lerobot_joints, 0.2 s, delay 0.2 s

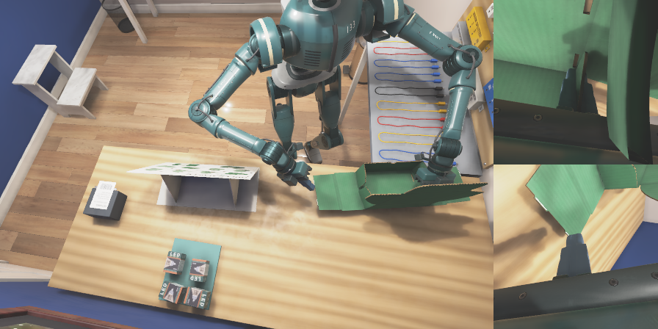R joints 54 61 -60 109 -101 48 -104, 524 -196 125, 48 53 -70, 38 59 71, 0. L joints 77 38 -98 70 -102 34 -154, 661 207 22, 55 -27 -79, 26 95 -15, 2. Torso joints 410. Base. Camera 787 -400 1035, -42 1 -91, 26 96 -11
{"right_j1.pos": 54.5, "right_j2.pos": 61.5, "right_j3.pos": -59.9, "right_j4.pos": 108.6, "right_j5.pos": -100.8, "right_j6.pos": 47.9, "right_j7.pos": -103.9, "right_grip.pos": 0, "left_j1.pos": 77.0, "left_j2.pos": 37.8, "left_j3.pos": -98.4, "left_j4.pos": 69.8, "left_j5.pos": -102.1, "left_j6.pos": 33.8, "left_j7.pos": -153.9, "left_grip.pos": 2, "t1.pos": 410.3, "forward.pos": 0.0, "left.pos": 0.0, "turn_left.pos": 0.0}

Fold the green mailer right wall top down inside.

{"right_j1.pos": 54.3, "right_j2.pos": 57.7, "right_j3.pos": -60.9, "right_j4.pos": 104.3, "right_j5.pos": -101.6, "right_j6.pos": 47.2, "right_j7.pos": -107.2, "right_grip.pos": 0, "left_j1.pos": 71.5, "left_j2.pos": 39.4, "left_j3.pos": -90.5, "left_j4.pos": 64.9, "left_j5.pos": -83.1, "left_j6.pos": 32.2, "left_j7.pos": -171.0, "left_grip.pos": 0, "t1.pos": 410.2, "forward.pos": 0.0, "left.pos": 0.1, "turn_left.pos": 0.0}
